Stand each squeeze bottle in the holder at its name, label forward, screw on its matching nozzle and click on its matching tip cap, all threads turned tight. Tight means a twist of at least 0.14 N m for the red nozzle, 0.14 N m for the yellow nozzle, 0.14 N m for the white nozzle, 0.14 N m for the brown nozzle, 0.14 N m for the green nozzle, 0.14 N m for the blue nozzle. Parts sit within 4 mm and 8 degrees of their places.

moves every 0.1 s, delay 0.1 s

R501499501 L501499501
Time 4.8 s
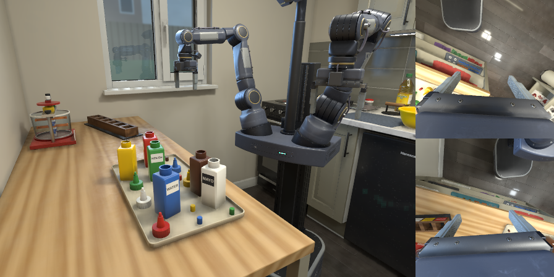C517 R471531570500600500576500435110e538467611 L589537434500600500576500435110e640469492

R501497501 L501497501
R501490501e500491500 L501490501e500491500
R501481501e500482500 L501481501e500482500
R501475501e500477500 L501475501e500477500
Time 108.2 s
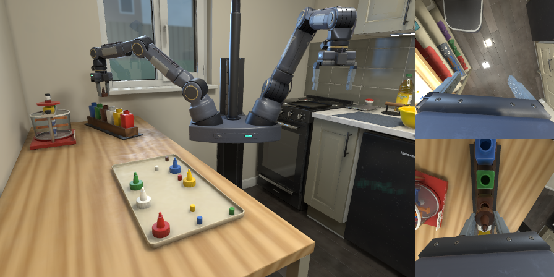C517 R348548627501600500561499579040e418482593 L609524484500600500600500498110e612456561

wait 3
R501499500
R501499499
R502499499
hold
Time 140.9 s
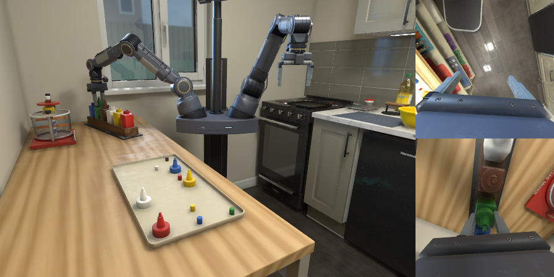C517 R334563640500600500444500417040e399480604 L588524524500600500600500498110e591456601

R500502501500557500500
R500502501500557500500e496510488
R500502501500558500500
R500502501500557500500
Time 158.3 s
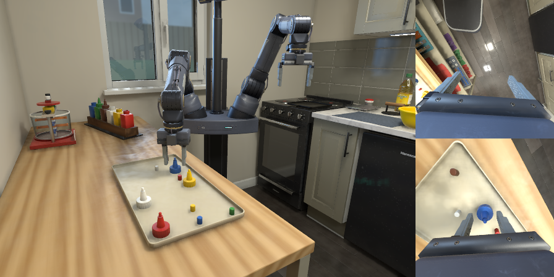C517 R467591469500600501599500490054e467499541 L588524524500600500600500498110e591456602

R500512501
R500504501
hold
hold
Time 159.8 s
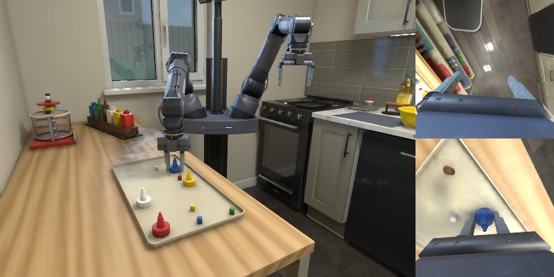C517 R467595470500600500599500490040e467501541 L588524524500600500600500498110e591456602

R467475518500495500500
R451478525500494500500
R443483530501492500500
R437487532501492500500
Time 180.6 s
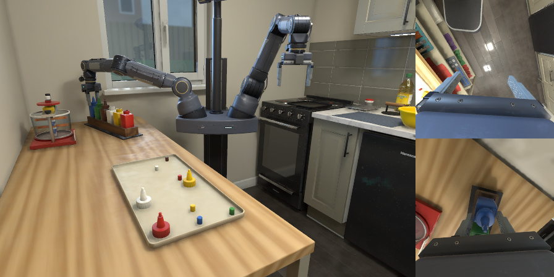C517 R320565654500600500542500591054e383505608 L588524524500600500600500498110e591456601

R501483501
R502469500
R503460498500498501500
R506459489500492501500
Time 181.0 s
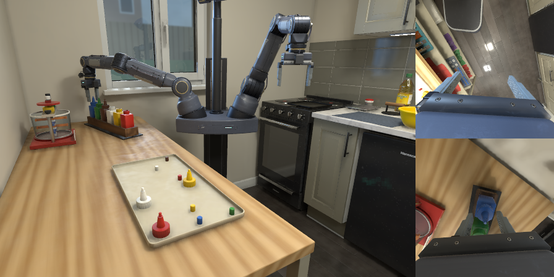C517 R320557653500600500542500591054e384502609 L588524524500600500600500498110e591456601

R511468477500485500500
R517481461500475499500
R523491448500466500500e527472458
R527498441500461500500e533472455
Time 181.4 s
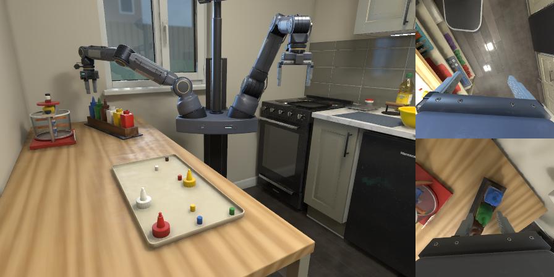C517 R325546642500600500516500599054e390492603 L588524524500600500600500498110e591456601

R529501438500459500500
R529504438500459499500
R530507438500459499500
R531509438500458499500
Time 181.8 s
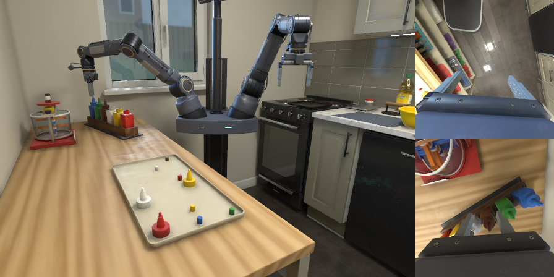C517 R335547616500600500460500592054e405481586 L588524524500600500600500498110e591456601

R531510440499459500500
R532511440499458500500
R533511441500459500500
R533511440500458499500e528489491
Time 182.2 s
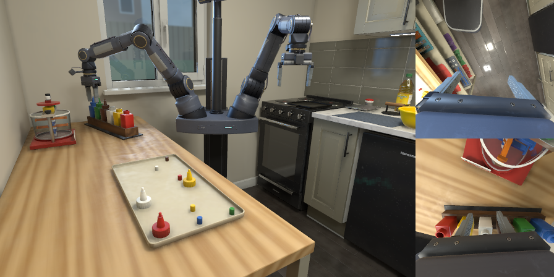C517 R348552591500600500415500553054e420471580 L588524524500600500600500498110e591456601

R533511440500459499500e524493491
R533511440500458500500e521495492
R534511441499458500500
R535510443499459499500
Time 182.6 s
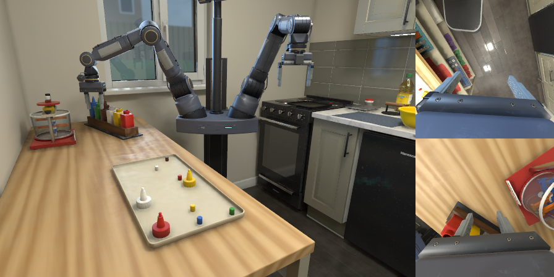C517 R360556565500600500400500496054e431467577 L588524524500600500600500498110e591456601

R536511442500459499500
R535510443500460500500
R537511442499459500500
R536510444499459500500
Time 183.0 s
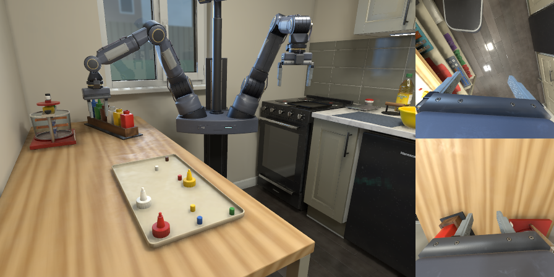C517 R375561541500600501419501441054e436467573 L588524524500600500600500498110e591456602

R536511444500459500500
R538511443500458500500
R538511445499459500500
R540511445499459500500
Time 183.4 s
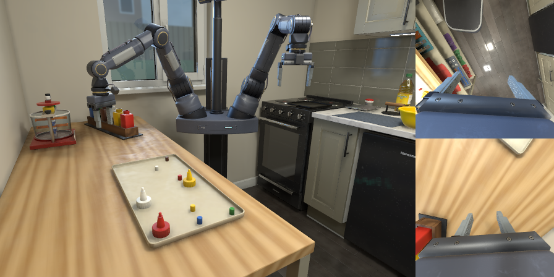C517 R389566517500600501466501406054e440472566 L588524524500600500600500498110e591456602

R540511445500459500500
R540511446500459499500
R539511448499460499500
R535510454499465500500
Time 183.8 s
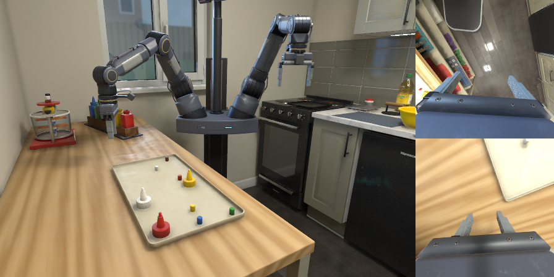C517 R405571494500600501523501403054e443480556 L588524524500600500600500498110e591456602

R531509459499469500500
R524509468500475500500
R518510476500481500500
R512509485499488500500
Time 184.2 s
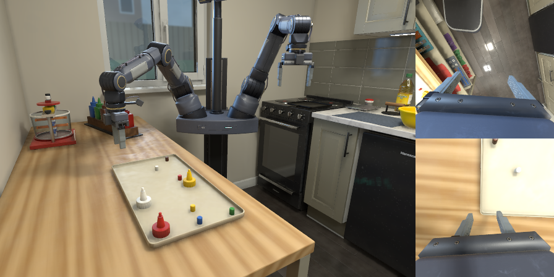C517 R417575478500600501561501421054e445491547 L588524524500600500600500498110e591456602

R506508493499494500500
R502504498
R500501500500499500500
hold
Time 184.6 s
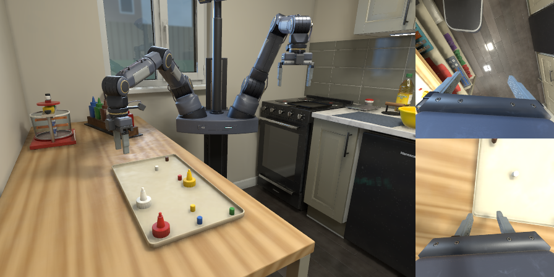C517 R419578474500600500567501426054e445496545 L588524524500600500600500498110e591456602

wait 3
R500499502
R499499502
R499499502
hold
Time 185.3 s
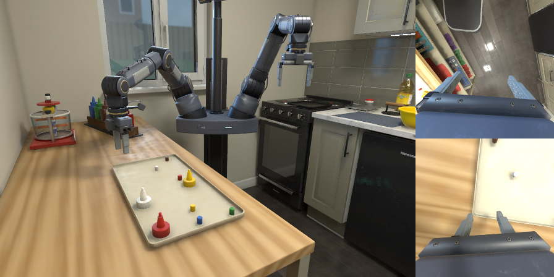C517 R419578474500600501568501426054e445496545 L588524524500600500600500498110e591456602

hold
hold
B502501500
B510505500
B521512500
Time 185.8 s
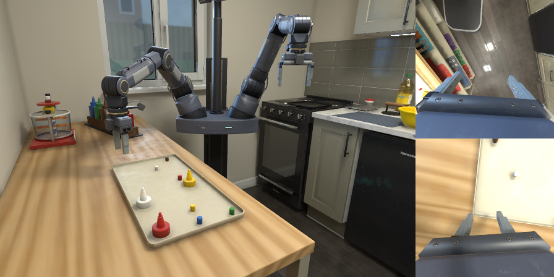C517 R419578474500600501568501426054e445496544 L588524524500600500600500498110e591456602

B532518500
B542523500
B550527501
B555530501
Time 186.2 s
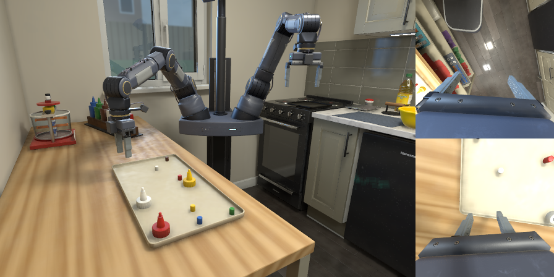C517 R425578462500600500568500426054e452497532 L594524512500600500600500498110e597456589

B558533501
B559533500
B558532500
B556530500
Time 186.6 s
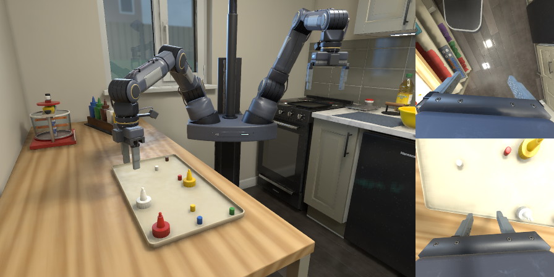C517 R438578438500600501568501427054e464496509 L608524488500600500600500499110e610456566

B549527501
B541523501
B531517500
B521512500
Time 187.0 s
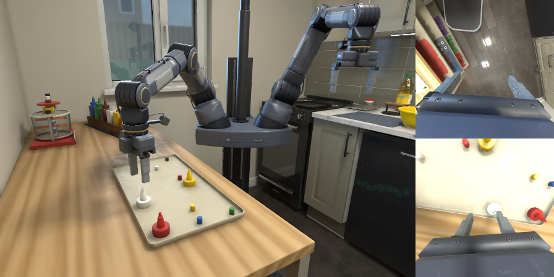C517 R448578419500600501568501427054e476496488 L618524469500600501600500499110e621456546

B509505500
hold
hold
hold
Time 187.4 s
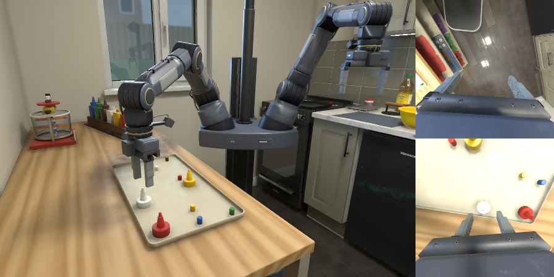C517 R452578412500600501568501427054e479496483 L622524462500600500600500499110e624456541

hold
hold
hold
hold
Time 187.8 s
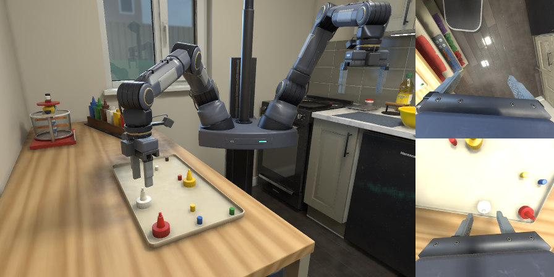C517 R452578412500600501568501427054e479496483 L621524462500600500600500499110e624456540

R500504501
R499511501
R499523502
R498530502499500500500
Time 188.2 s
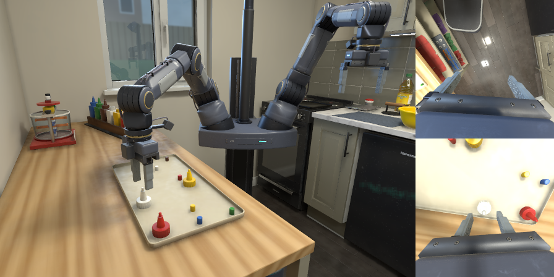C517 R452581412500600501568501427054e478497482 L621524462500600500600500499110e624456540

R499532503
R499526502
R500519501
R500511501
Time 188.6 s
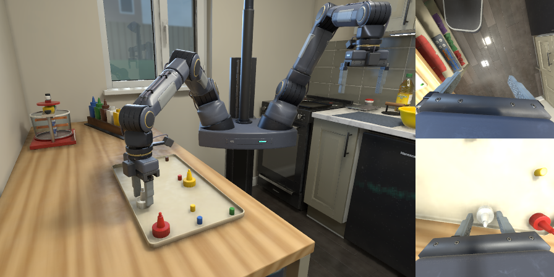C517 R451593413500600500568500427054e478502480 L621524462500600500600500499110e624456540

R501505501
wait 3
R500499501500500500477
hold
hold
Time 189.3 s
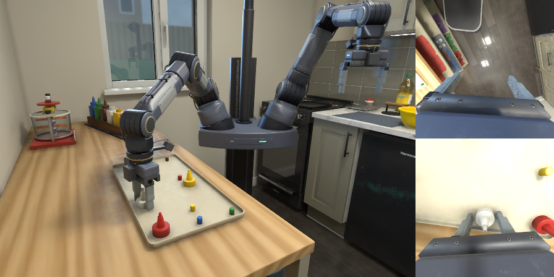C517 R452596413500600500568500427054e477504479 L621524462500600500600500499110e624456540

hold
hold
hold
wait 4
R499492502
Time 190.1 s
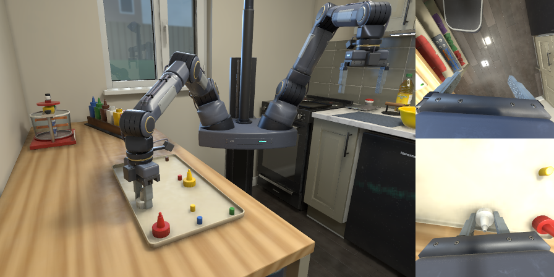C517 R452596413500600500568500427040e477504479 L621524462500600500600500499110e624456540

R496485505500499499500
R487478515500496499500
R476476526500493500500
R464477538500490500500
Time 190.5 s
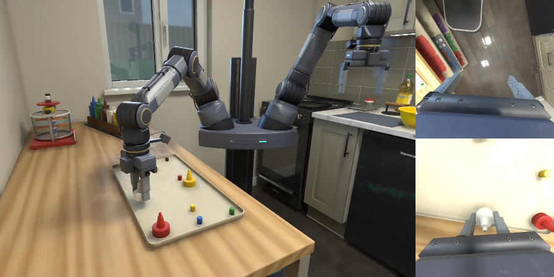C517 R448590416500600500571500429040e476500481 L621524462500600500600500499110e624456540

R457482546500488500500
R453486550500486500500
R452486551500486500500
R454486551501486500500
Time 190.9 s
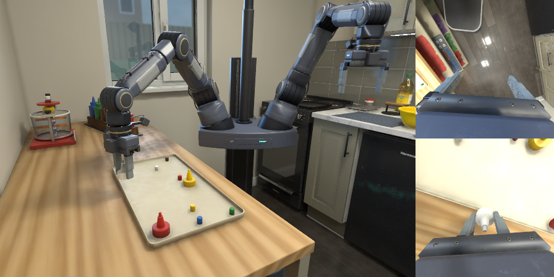C517 R431582435500600499582499443040e467486492 L621524462500600500600500499110e624456540

R455486552501486501500
R458487553500486500500
R459486555500486500500
R461486556500486500500
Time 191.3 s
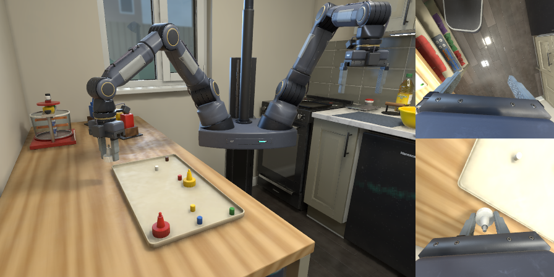C517 R413577456501600500592499460040e458478505 L621524462500600500600500499110e624456540

R462486558501485500500
R463486558501485500500
R465486557500486500500
R466486559500486501500
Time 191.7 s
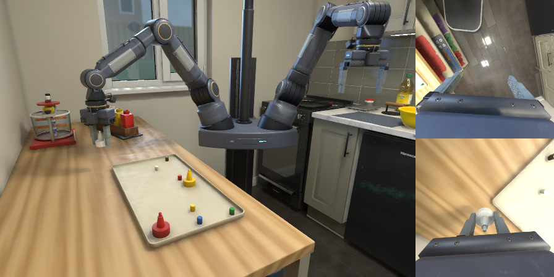C517 R398572480501600500598499480040e451472519 L621524462500600500600500499110e624456540

R468486560500486500500
R469486562500485500500
R471486563500485500500
R474486562500486501500
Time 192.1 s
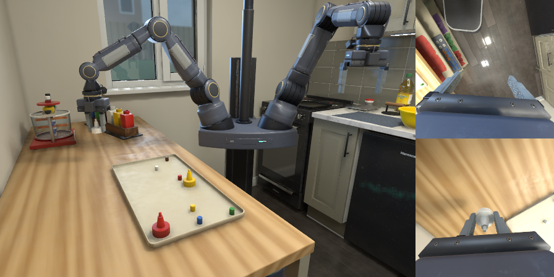C517 R385566505501600500600499500040e447469532 L621524462500600500600500499110e624456540

R476485564500486501500
R478486564500485500500
R479486564501485500500
R480486565501485500500
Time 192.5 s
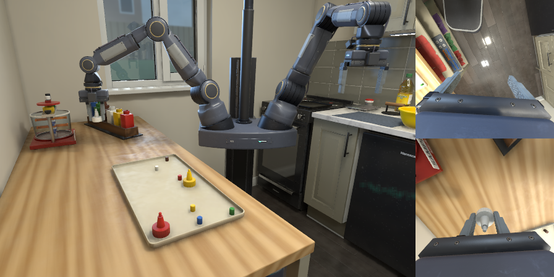C517 R376561531501600500598499521040e445467541 L621524462500600500600500499110e624456540

R481486566500486500500
R482486568500485500500
R485486567500485501500
R487487568500486501500
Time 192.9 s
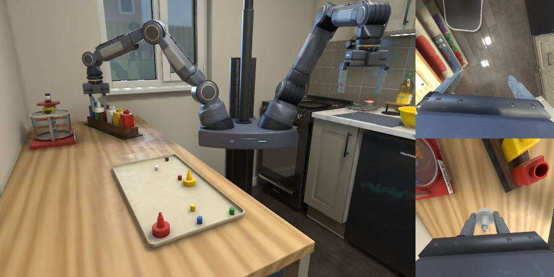C517 R368555558501600500591499540040e441469548 L621524462500600500600500499110e624456540

R490487568500486500500
R491487569500486500500e483515519
R492487568500486500500
R493488563500487500500
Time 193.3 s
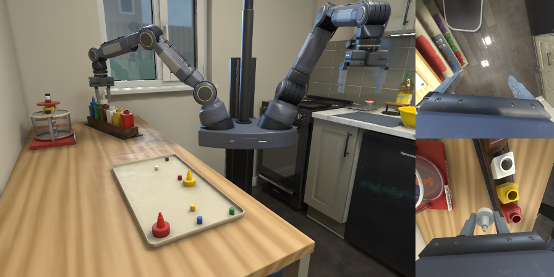C517 R365551583500600500583500555040e436474556 L621524462500600500600500499110e624456540

R495490558501488500500
R496493549500490501500
R497497537500492501500
R498501524
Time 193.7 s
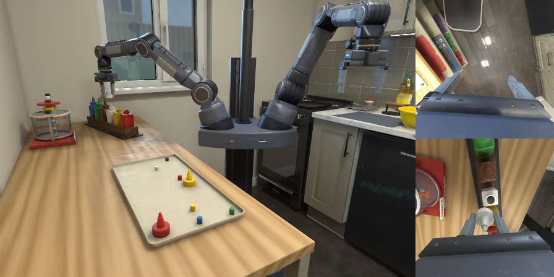C517 R362547608500600500572500570040e430481567 L621524462500600500600500499110e624456540

R499504513500497500500
R500503505
hold
hold
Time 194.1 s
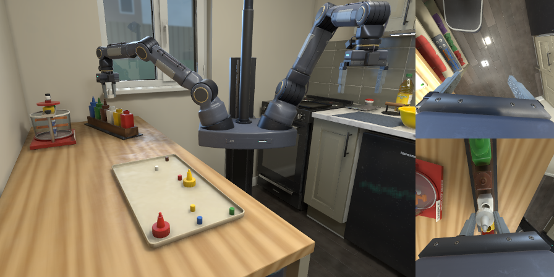C517 R362548613500600500569500573040e428485572 L621524462500600500600500499110e624456540

hold
hold
hold
R502499499
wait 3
